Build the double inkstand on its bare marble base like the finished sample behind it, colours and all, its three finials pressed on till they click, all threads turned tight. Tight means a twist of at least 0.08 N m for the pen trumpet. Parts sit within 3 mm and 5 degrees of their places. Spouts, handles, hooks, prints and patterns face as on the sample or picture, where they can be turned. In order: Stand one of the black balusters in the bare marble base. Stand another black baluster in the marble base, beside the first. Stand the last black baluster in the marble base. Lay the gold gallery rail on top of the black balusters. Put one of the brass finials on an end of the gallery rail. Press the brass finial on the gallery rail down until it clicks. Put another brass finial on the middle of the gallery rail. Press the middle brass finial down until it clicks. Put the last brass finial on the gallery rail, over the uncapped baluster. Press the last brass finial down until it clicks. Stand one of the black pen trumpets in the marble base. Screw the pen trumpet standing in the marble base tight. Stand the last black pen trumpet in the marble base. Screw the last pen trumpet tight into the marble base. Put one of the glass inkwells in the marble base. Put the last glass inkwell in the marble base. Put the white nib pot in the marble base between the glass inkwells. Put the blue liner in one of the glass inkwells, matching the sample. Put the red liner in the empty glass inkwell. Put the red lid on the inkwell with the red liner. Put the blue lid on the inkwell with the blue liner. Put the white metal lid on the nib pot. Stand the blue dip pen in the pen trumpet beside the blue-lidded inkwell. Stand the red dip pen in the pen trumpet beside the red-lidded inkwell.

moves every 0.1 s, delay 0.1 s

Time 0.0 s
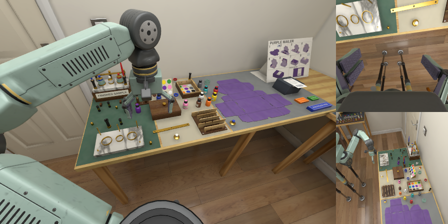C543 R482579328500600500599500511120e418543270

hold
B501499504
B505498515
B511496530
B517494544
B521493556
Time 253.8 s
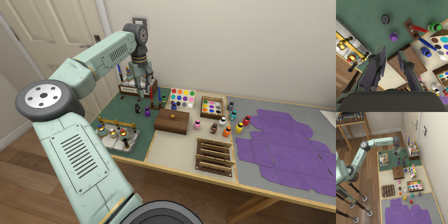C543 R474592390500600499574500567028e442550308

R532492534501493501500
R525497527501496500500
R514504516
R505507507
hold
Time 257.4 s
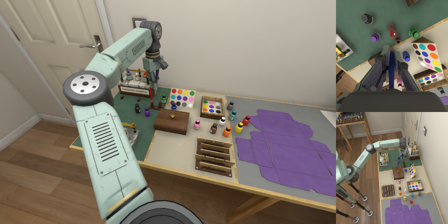C543 R475589393500600500569500572008e444549310

R458487469
R457491468
R457494467e471494465
R456497467e473495464
R458498468
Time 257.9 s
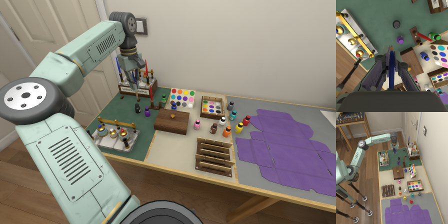C543 R452585376500600501569500572008e428545291

R458500468
R456501467
R456501467
R457502468
R457504468
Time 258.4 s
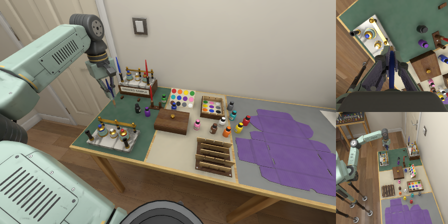C543 R432585361500600500569500572008e417547272

R457507468
R458509468
R462514471
R468518476
R480520485
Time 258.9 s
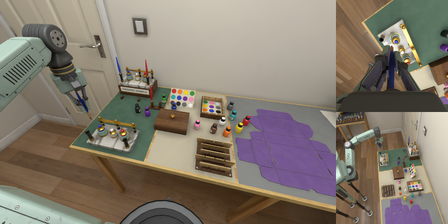C543 R409591343500600500569500572008e410552256

R491518493
R498511498
hold
hold
hold
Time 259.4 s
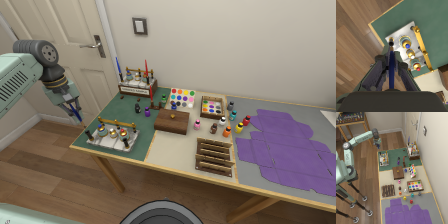C543 R407596342500600500569500572008e409554253

R500506499
R500512498500500501500
R500514498
R500513499
R500518500
R500524500
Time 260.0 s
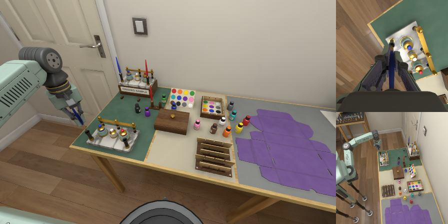C543 R407602341499600500569501572008e408558252

R500523500
R500517500
R500509500
hold
hold
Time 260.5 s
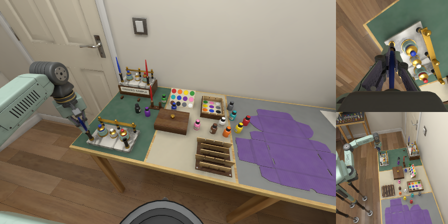C543 R407611341499600500569501572008e407562251

hold
R500500500500500500516
hold
hold
hold
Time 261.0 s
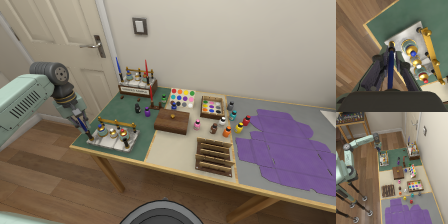C543 R407611341499600500569501572024e407561251

hold
hold
R500495500
R500487500
R500475500
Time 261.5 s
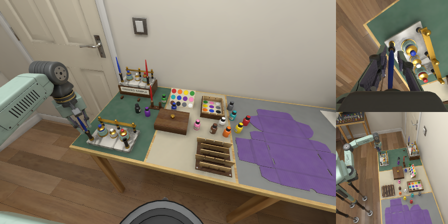C543 R407607341499600500569501572024e407560252

R500463500
R500453501
R501448501e510472507
R507452507500500500504
R517458516500501500500
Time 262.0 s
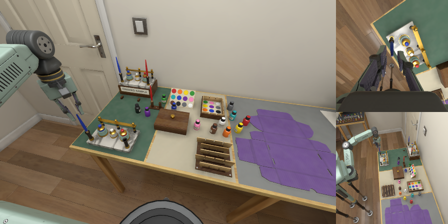C543 R409583343499600500569500572025e412548255

R527472526500504500500
R534487533500506500500
R538497537500508500500
R539500538500509500500
R539501538500510500500
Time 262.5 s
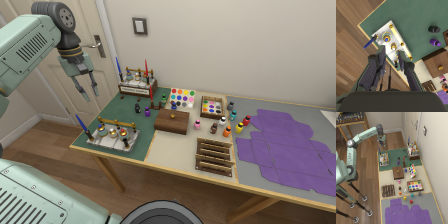C543 R427577361500600500578501563028e418544273

R539501538500510500500
R538501537500510500500
R539500538501510500500
R539500538501509500500
R539500538501509500500
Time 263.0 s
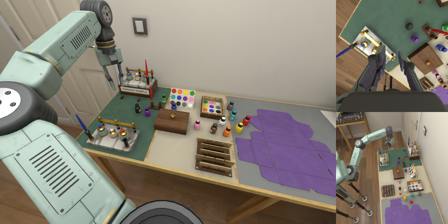C543 R446577379500600499587501549028e431545295

R538501537500510500500
R539500537500510500500
R539502538501509500500
R538506537501509500500
R532515532501508500500
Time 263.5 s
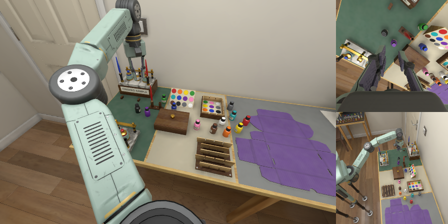C543 R466578398500600499594500534028e453547314

R523527523501506500500
R513532514
R505527506
R500516502
R499506500
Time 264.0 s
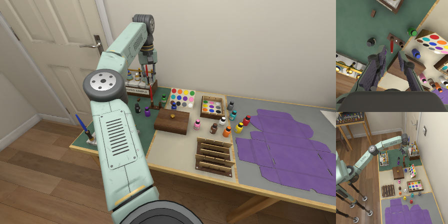C543 R473591405500600500596500529028e457553319

R500502500
hold
hold
R501508497
R501517495
R500530497
